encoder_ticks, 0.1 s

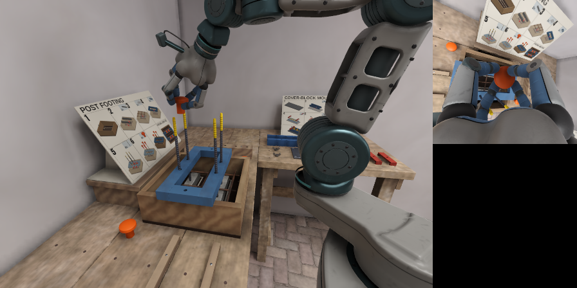R joints 37 -47 -22 116 23 44 92, 580 -139 384, 65 -17 -74, -26 -97 0, 40, tips 0 -28 156, 20 0 154, 0 31 157, -24 0 155. Torso joints 596. Base. Camera 235 330 470, 41 -83 -37, -90 -43 -3
2473,1514,1799,3371,2307,2548,3097,40,0,-28,156,20,0,154,0,31,157,-24,0,155,596,0,0,2048

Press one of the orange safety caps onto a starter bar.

2538,1489,1792,3385,2266,2543,3094,25,0,-2,143,-7,1,137,0,-11,131,4,1,139,595,0,0,2048
